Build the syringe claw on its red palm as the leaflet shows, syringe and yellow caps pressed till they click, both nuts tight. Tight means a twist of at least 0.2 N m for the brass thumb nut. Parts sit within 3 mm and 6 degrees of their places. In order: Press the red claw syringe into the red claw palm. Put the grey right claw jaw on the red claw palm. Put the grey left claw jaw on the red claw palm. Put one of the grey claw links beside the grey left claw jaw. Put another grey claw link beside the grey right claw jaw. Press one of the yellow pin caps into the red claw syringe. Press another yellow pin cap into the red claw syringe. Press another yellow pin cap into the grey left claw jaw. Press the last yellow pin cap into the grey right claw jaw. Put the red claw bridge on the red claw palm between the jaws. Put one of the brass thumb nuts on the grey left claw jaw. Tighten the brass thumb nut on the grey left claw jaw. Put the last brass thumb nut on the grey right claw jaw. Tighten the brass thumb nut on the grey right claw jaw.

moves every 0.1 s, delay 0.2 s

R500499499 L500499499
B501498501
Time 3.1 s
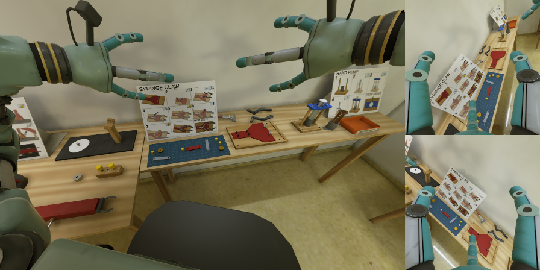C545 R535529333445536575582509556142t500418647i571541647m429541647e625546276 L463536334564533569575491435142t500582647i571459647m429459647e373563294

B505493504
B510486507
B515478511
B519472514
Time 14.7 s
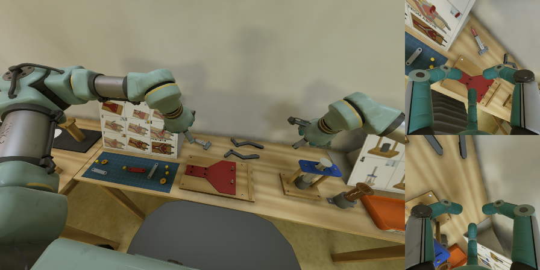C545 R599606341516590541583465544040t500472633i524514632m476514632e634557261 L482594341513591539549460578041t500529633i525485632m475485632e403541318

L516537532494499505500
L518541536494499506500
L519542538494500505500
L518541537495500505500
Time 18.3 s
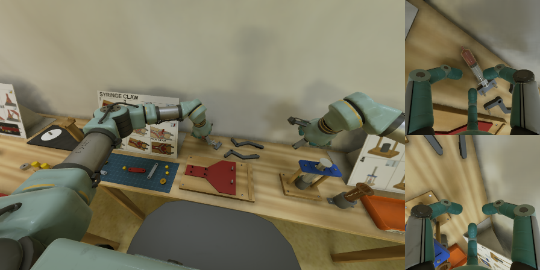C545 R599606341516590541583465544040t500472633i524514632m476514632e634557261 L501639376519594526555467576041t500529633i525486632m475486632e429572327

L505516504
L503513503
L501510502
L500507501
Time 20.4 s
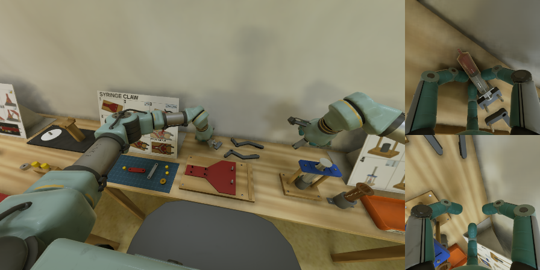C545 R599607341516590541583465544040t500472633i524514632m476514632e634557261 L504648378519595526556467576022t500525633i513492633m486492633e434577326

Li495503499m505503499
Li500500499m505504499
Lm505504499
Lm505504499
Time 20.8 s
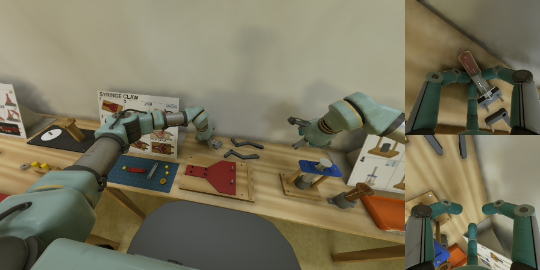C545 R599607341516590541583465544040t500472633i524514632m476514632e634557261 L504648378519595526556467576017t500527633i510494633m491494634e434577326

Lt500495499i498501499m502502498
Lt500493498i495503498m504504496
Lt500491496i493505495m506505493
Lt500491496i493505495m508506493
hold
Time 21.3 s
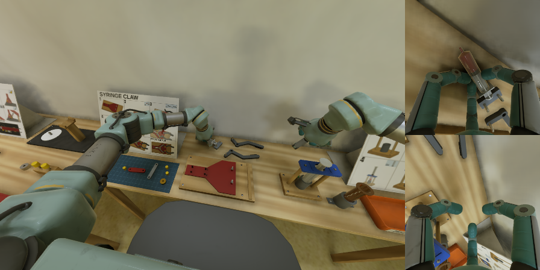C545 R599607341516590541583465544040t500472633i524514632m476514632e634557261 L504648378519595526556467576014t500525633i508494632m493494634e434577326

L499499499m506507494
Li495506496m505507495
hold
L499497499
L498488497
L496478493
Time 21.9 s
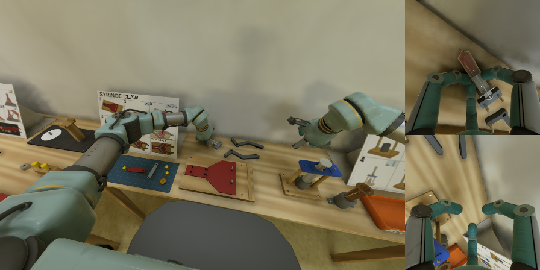C545 R599606341516590541583465544040t500472633i524514632m476514632e634557261 L504648378519595526556467576013t500525633i507493632m494493633e434577326

L493470481501496500500
L491470466501492499500i496507495m504507495
L489473454502488498500
L488478447502487498500
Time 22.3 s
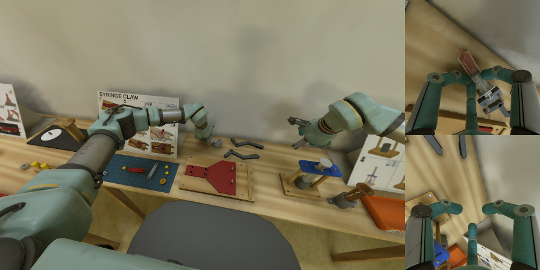C545 R599607341516590541583465544040t500472633i524514632m476514632e634556261 L502639372518594528552466578013t500525633i507493632m494493633e428572326

L488483444501486499500
L489487444500485499500
L490491446499485500500
L490495449498486501500
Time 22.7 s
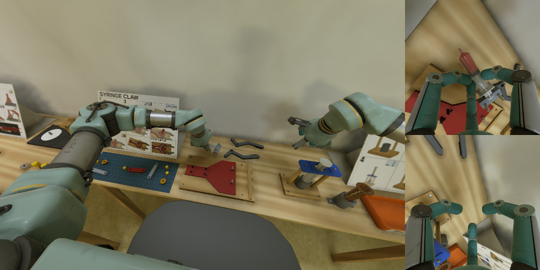C545 R599606341516590541583465544040t500472633i524514632m476514632e634557261 L498632352515593533536463586013t500525633i507493632m494493633e420568325

L491498454498488501500
L492500459498489501500
L493501464498491501500
L494502469498492501500
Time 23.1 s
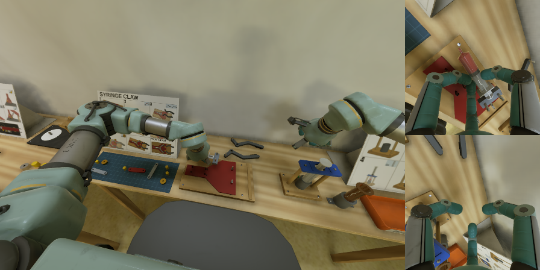C545 R599607341516590541583465544040t500472633i524514632m476514632e634557261 L495631334509594534522465591013t500525633i507493632m494493633e421568326

L495505477498494501500
L496508484499496501500t500491496m503507496
L497508491
L498506496e504500500
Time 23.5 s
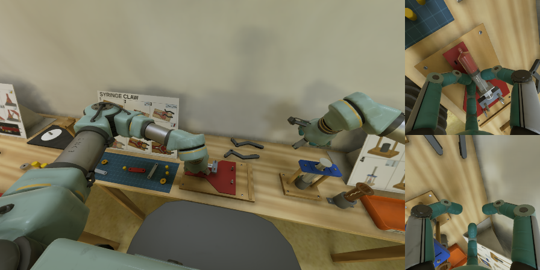C545 R599607341516590541583465544040t500472633i524514632m476514632e634557262 L493633325505594532514467593013t500525633i507493632m494493633e424570326

L499503498e501496501
Le501499500
hold
hold
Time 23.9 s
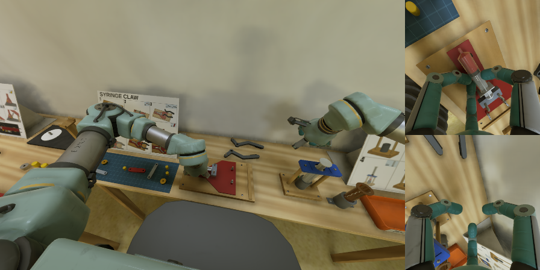C545 R599607341516590541583465544040t500472633i524514632m476514632e634557261 L493635324504594533514467593013t500525633i507493632m494493633e424569326

hold
hold
Li497508495m502507497
hold
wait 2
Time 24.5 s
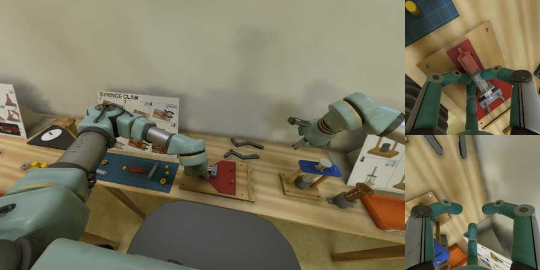C545 R599607341516590541583465544040t500472633i524514632m476514632e634557261 L493636324504594532514467593013t500525633i507493632m494494633e424570326

L499504501500500499500
L499509502500501498500
L499513501
L499513499
L499510499
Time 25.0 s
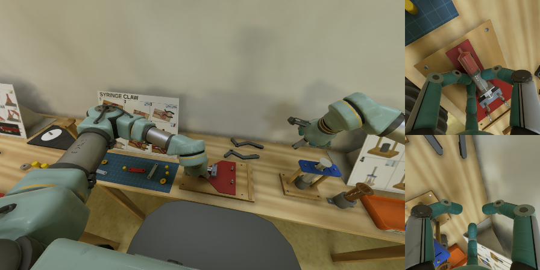C545 R599607341516590541583465544040t500472633i524514632m476514632e634557261 L493638325506594532514467593013t500525633i507493632m494494633e423572325

L499506499
hold
L499500499
hold
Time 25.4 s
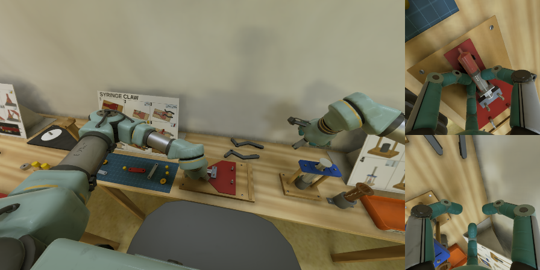C545 R599607341516590541583465544040t500472633i524514632m476514632e634557261 L493642325506594532514467593013t500525633i507493632m494494633e423575325

hold
Lt500495498i498504498m501504499
Lt500500501i499500500m501500500
Lt500502500i501499500m499499500
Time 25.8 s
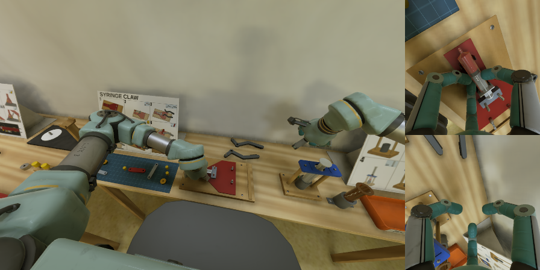C545 R599607341516590541583465544040t500472633i524514632m476514632e634557261 L493642325506594532514467593013t500525633i507493632m494494633e423575325

Lt500503500i503499500m497499500
Lt500504499i504498499m496498499
Lt500507499i511494500m489495499
Lt500506500i514493501m484493500
Lt500501500i512495501
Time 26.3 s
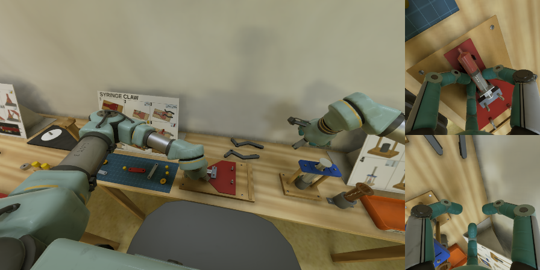C545 R599607341516590541583465544040t500472633i524514632m476514632e634557261 L493642325506594532514467593020t500529633i510492632m491492633e423575325

Lt500496499
Lm497499500
L499494500
L499487500499500500500
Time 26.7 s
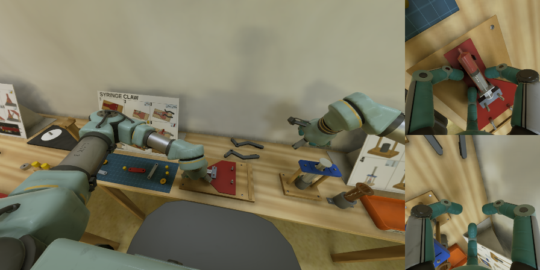C545 R599607341516590541583465544040t500472633i524514632m476514632e634557261 L493642325506594532514467593040t500530633i523486633m476486633e423575325

L499484502495500501500
L499488503488500502500
L499494505484499503500
L499497506482499503500
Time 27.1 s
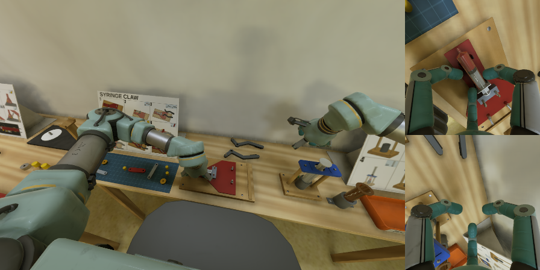C545 R599607341516590541583465544040t500472633i524514632m476514632e634557262 L493638325505596528514471595040t500529632i524486633m476486633e422572325

L499498505484499503500
L499497504487499502500
L499497502491500501500
L499498501495500501500
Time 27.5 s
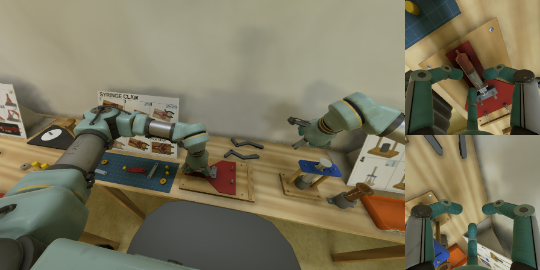C545 R599607341516590541583465544040t500472633i524514632m476514632e634557261 L493637327501600507514493599040t500529632i524486633m476486633e422571325

hold
hold
L499499499500500500500
Lt500491501i493505500m508505500
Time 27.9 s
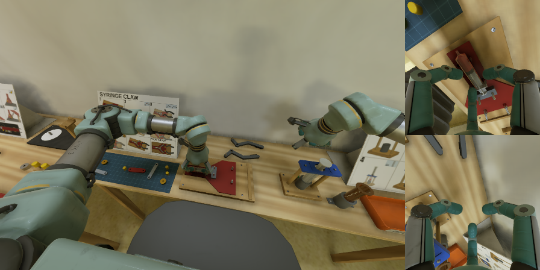C545 R599607341516590541583465544040t500472633i524514632m476514632e634557261 L493637327500600500514500599040t500529632i524486633m476486633e423571325

Lt500487501i489507500m511507500
Lm511506499
Lt500492499i495503499m505503499
Lt500499499i497502499m503502499
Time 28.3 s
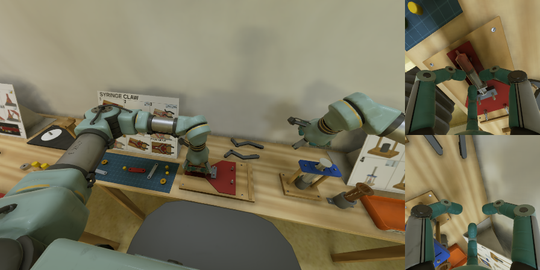C545 R599607341516590541583465544040t500472633i524514632m476514632e634557261 L493637327500600500514500599019t500517633i515491633m485491633e423571325

Lt500498500m501501500
Lt500499498i494503497m506504497
Lt500499500i499500500m501500500
L499501500
L499505499m498499501
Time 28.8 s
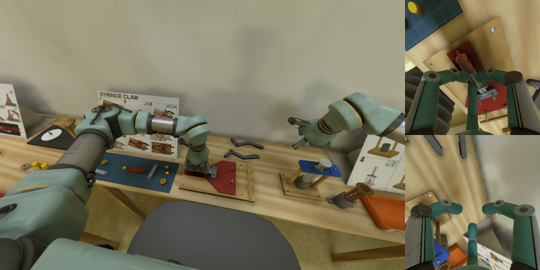C545 R599607341516590541583465544040t500472633i524514632m476514632e634557261 L493637327500600500514500599009t500514632i511494631m490494632e423571325

L499508499
L499510499
L499510500
L499510500m499499502
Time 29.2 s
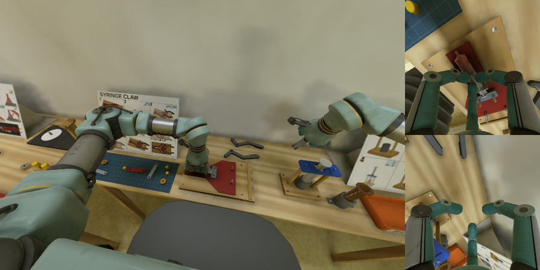C545 R599607341516590541583465544040t500472633i524514632m476514632e634557262 L493639327500600500514500599011t500514632i512493631m489493631e423573325

L498510500i501499503
Li500498504m498498504
L498509500i501498505m498498505
hold
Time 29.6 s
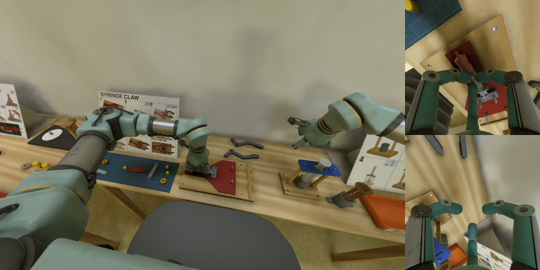C545 R599607342516590542583465544040t500472633i524514632m476514632e634557263 L493640328500600501514499599011t500514632i512494630m489494630e423573326

Li501498506m497498506
R496500501t500503499i498499500m502499500 L498507500i501498506m497498506
R485506504500497500500t500505498i496498498m504498498 L498495500i501497506m497497506
R471513508499494500500t500502500i498499500m502499500 L495481501500500500500i502497506m496497506
R458519510499491500500t500503499i496497498m504498498 L484471503505500499500m496497505
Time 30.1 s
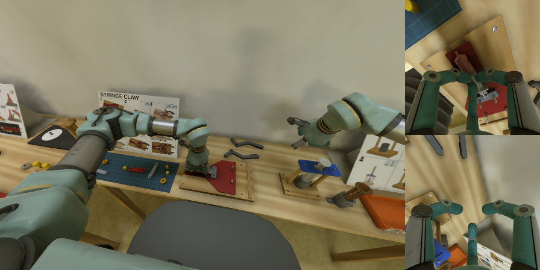C545 R598608342515590542583465544036t500474632i523513632m477513632e633557264 L493639328500600501514499599011t500514632i511493632m489493632e423573326

R451520511500490500500t500498501i501500501m499501501 L470465505511500498500i500500499m500500499
R448521510500489500500t500499501 L458469506516500497500i499502497m502502497
R448521511499489500500t500499501m499501502 L452474507518500496500
R449523512495489501500 L449477509517500497500i500501498m501501498
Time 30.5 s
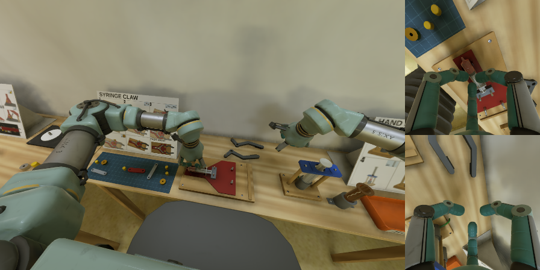C545 R581616346510590542576466555034t500474632i521512632m478513632e626561273 L483628330502599512514487598014t500514632i512492635m487492635e412564323

R450523514491489501500 L448478511516500498500
R454521513486490501500 L448478512513499500500
R460518512484491500500 L449478512510499501500
R467514510484493500500 L450478511506499503500
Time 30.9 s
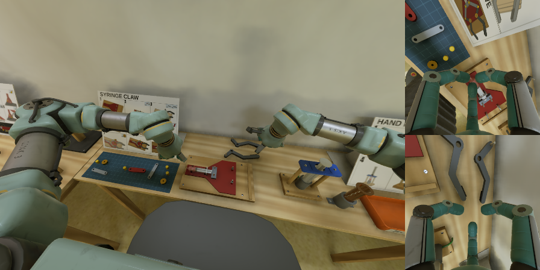C545 R562625351504594533568473568035t500475633i522512632m478513633e614565287 L464619334505594533513466593012t500514632i512493633m488493633e391559312

R472512508484494501500 L451478511504499504500
R476510506486495501500 L455479510503499505500e473485471
R479509505487495501500 L461481509502499505500
R483511504490496501500 L469485507501499504500
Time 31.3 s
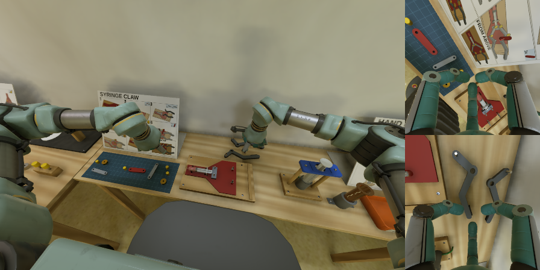C545 R551630354502599512562489578035t500475633i522512632m478513633e601565298 L446611339501592539513461591012t500514632i512493633m488493633e377554298

R487514504492497501500 L476488505500499503500
R493516502495498501500 L485492503
R497515500 L492494501500500502500
R500511499
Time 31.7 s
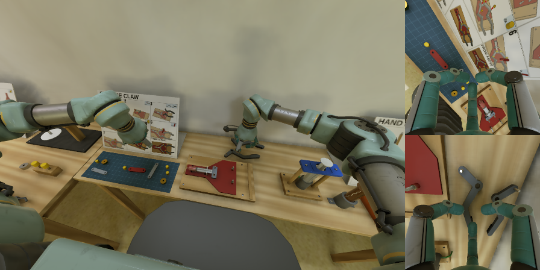C545 R545635355500600500558499581035t500475633i522512632m478513633e592567303 L435607341497592540514461591012t500514632i512493633m488493633e372551292

R500507499
hold
hold
L500499499
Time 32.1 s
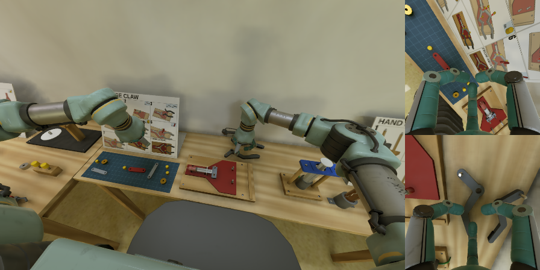C545 R544639355500600500558500582035t500475633i522512632m478513633e591569303 L434606342496592540514461591012t500514632i512493633m488493633e372551291

hold
R501499498
hold
hold
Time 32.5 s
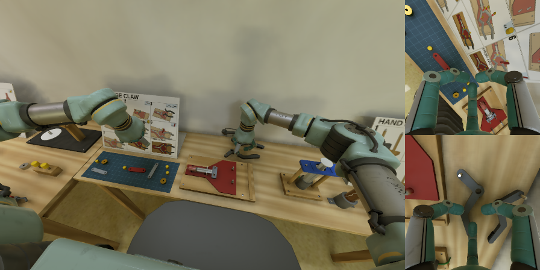C545 R544639355500600500558500582035t500475633i522512632m478513633e591569303 L434606342496592540514461591012t500514632i512493633m488493633e372551291

L503498498
hold
hold
hold
R501509499
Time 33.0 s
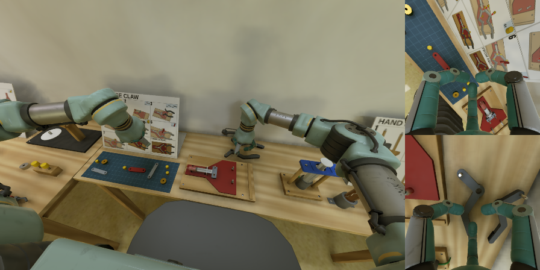C545 R544639355500600500558500582035t500475633i522512632m478513633e591569302 L435606342496592540514461591012t500514632i512493633m488493633e372551292

R500519499
R500524499
R500519499
R501513499500500500500
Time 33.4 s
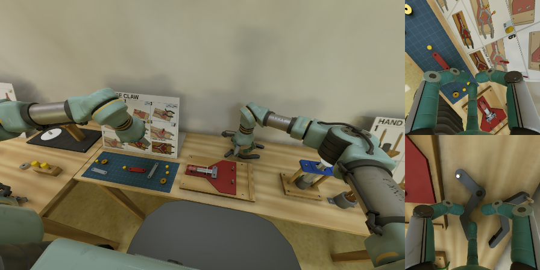C545 R544645355500600500558500582035t500475633i522512632m478513633e590572302 L435606342496592540514461591012t500514632i512493633m488493633e372551292

R501507499
R501503499
hold
hold
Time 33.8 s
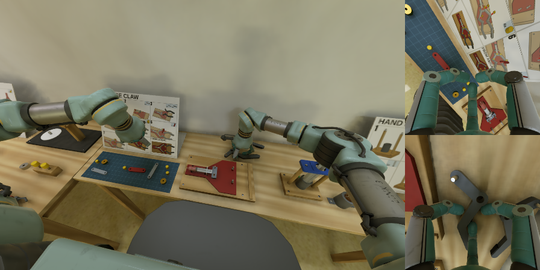C545 R544649355500600500558500582035t500475633i522512632m478513633e589575302 L435606342496592540514461591012t500514632i512493633m488493633e372551292

hold
Rm499500500
hold
R501499498
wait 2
R501499499
hold
Rt500504500i496498500m503498500
Rt500505500m504498500
R501500499i496498500m504498500
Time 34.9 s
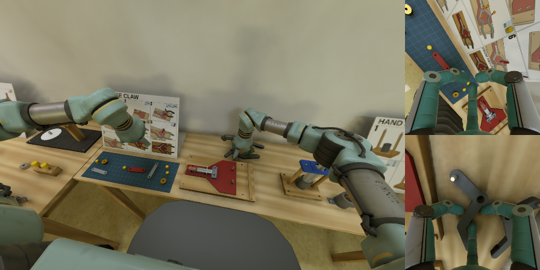C545 R545649355500600500558500582034t500475633i522512632m478513633e589575302 L435606342496592540514461591012t500514632i512493633m488493633e372551292

Rt500504500i496498500m504498500
Rt500498500i496498500m504498500
Ri496498500m504498500
Ri496497500m499500500
